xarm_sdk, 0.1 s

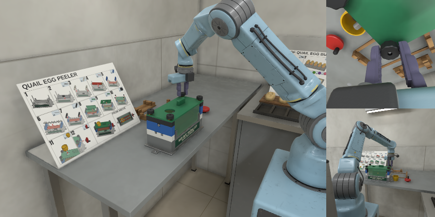R 579 -107 150, 0 0 -100, 42 91 0, 25. Base. Camera 109 756 474, 52 -77 -38, -83 -56 0
arm.set_servo_cartesian([578.5, -106.9, 150.1, -179.9, 0.1, 155.3])
arm.set_gripper_position(291)
base.move(0.0, 0.0, 0.0)

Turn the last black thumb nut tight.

arm.set_servo_cartesian([578.1, -106.6, 150.1, -179.9, 0.1, 153.2])
arm.set_gripper_position(0)
